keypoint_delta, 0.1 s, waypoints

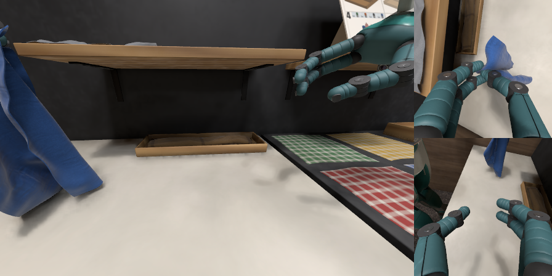R 164 6 213, -84 53 -10, -23 -18 96, 42, tips 0 -30 146, 12 29 146, -12 29 146. L -311 -56 226, 38 80 47, 15 45 -88, 0, tips 0 5 146, 12 -7 148, -12 0 147. Base. Head -5 22. Camera 248, 0 38 93, 100 0 0

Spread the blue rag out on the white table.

R500500500500501496498499505t500499500i500500500m500500500 L532475493516494497506500497t500487494i500514494m500509496 B500500500 E502501
